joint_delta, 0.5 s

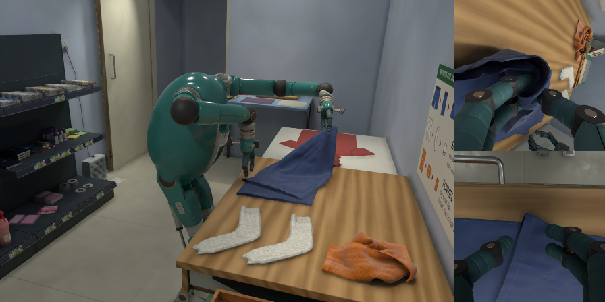R joints 70 94 -59 140 90 -74 -28, 322 -269 915, 4 7 -100, -6 100 7, 34, tips 0 -26 145, 12 25 147, -12 25 147. L joints 91 48 -59 73 -65 57 -42, 619 7 1039, 16 -75 -64, 12 -63 77, 0, tips 0 10 145, 12 -3 147, -12 -2 146. Torso joints 457. Base. Camera 616 -1621 1476, -26 91 -33, 96 28 3

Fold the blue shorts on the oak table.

R508459495481494454727501t500500500i500500500m500500500 Lt500477487i500520489m500519490 B500500500
